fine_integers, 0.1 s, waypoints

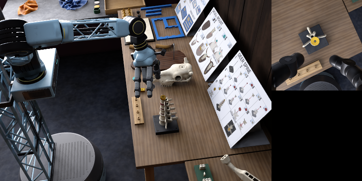R 683 -265 1158, 26 -17 -95, -50 -86 2, 45, tips 0 -35 175, 30 124 157, 0 33 178, -30 125 157. Base. Camera 535 -1292 2041, 4 74 -67, 99 -12 -8
68305,-26462,115786,29050,-7833,4558,4535,0,-3518,17545,3034,12422,15712,0,3347,17772,-3034,12481,15681,0,0,0

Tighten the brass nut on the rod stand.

67247,-26097,116370,29676,-5728,5202,4546,0,-3589,17530,3034,12397,15717,0,3359,17767,-3034,12422,15770,1,0,0
